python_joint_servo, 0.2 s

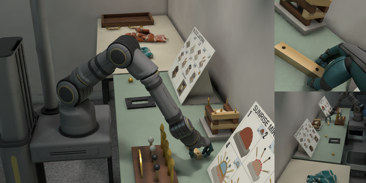R joints 32 44 6 106 74 33 -101, 496 -76 18, -8 30 -95, 97 24 0, 35, tips 12 16 104, 17 63 105, 3 63 105. Torso joints 556. Base. Camera 205 -1264 836, 5 91 -42, 100 -7 -3
arm.servo_j([0.552, 0.764, 0.112, 1.853, 1.286, 0.579, -1.759])
arm.gripper.move(0.035)
arm.move_thumb(0.012, 0.016, 0.104)
arm.move_index(0.017, 0.063, 0.105)
arm.move_middle(0.003, 0.063, 0.105)
torso.move(0.556)
base.move(0.000, 0.000, 0.000)

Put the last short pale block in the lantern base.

arm.servo_j([0.553, 0.763, 0.113, 1.854, 1.287, 0.578, -1.759])
arm.gripper.move(0.022)
arm.move_thumb(0.013, 0.024, 0.104)
arm.move_index(0.017, 0.054, 0.105)
arm.move_middle(0.003, 0.055, 0.105)
